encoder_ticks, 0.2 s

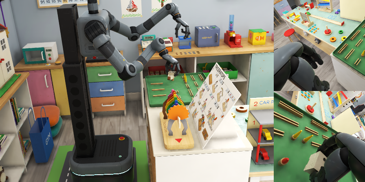R joints 32 10 -52 94 -7 -109 77, 534 -32 81, -8 -15 -99, 89 -46 0, 39, tips 17 17 123, 26 73 124, 6 73 125, -13 42 57. L joints 39 37 0 91 60 -97 7, 633 275 255, -22 -24 -95, -92 36 12, 42, tips 17 -17 124, 26 -76 125, 6 -76 124, -13 -40 66. Torso joints 636. Base. Camera 344 -1961 814, -2 92 -40, 100 0 -6
2408,2165,1458,3122,1964,812,2923,39,17,17,123,26,73,124,6,73,125,-13,42,57,2491,2467,2046,3082,2727,942,2126,42,17,-17,124,26,-76,125,6,-76,124,-13,-40,66,636,0,0,2048

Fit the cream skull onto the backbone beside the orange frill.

2401,2176,1464,3139,1964,809,2916,25,19,38,119,25,63,122,6,62,122,-13,42,57,2491,2467,2046,3083,2727,941,2127,42,17,-17,124,27,-76,125,6,-77,124,-13,-40,66,636,0,0,2048
